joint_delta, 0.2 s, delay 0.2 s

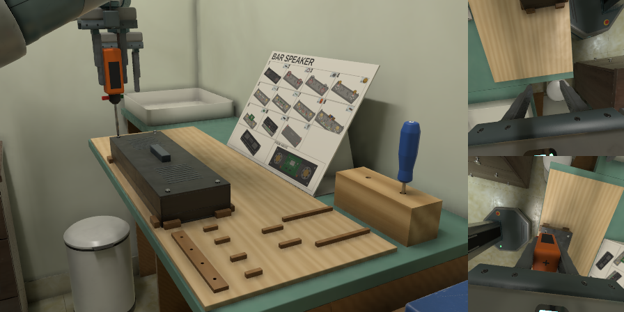R joints 113 -6 -92 91 -67 86 10, 463 177 1017, 0 0 -100, 100 -8 0, 42. L joints 96 62 -85 102 95 -100 -57, 575 412 951, 0 -1 -100, -99 14 0, 70. Torso joints 610. Base. Camera 97 -878 1167, 54 78 -31, 82 -57 -1

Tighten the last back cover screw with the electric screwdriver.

R503504508502500504480483 L500500500501500500501500 B500500500
